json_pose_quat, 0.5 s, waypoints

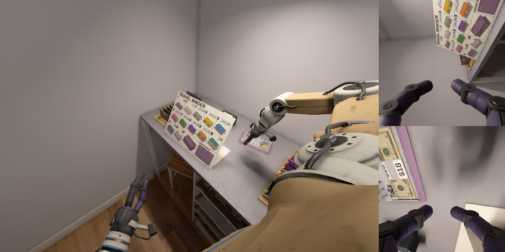R 299 -671 103, 30 -13 -95, -6 99 -15, 23, tips 0 -20 146, 0 19 146. L 366 -104 230, 66 -75 0, 0 0 -100, 24, tips 0 21 146, 0 -20 147. Base. Head -40 39. Camera 79 -59 666, 59 -50 -63, -65 -76 0
{"right": {"position": [0.299, -0.671, 0.103], "rotation": [0.148, -0.039, 0.986, -0.071], "gripper": 0.023, "thumb": [0.000, -0.020, 0.146], "index": [0.000, 0.019, 0.146]}, "left": {"position": [0.366, -0.104, 0.230], "rotation": [0.249, -0.250, 0.662, -0.661], "gripper": 0.024, "thumb": [0.000, 0.021, 0.146], "index": [0.000, -0.020, 0.147]}, "base": [0.000, 0.000, 0.000], "head": [-0.701, 0.681]}

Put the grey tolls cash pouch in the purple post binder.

{"right": {"position": [0.319, -0.570, 0.183], "rotation": [0.289, 0.046, 0.939, 0.183], "gripper": 0.024, "thumb": [0.000, -0.021, 0.146], "index": [0.000, 0.020, 0.146]}, "left": {"position": [0.367, -0.103, 0.230], "rotation": [0.249, -0.251, 0.662, -0.661]}, "base": [-0.001, 0.000, 0.000], "head": [-0.699, 0.681]}
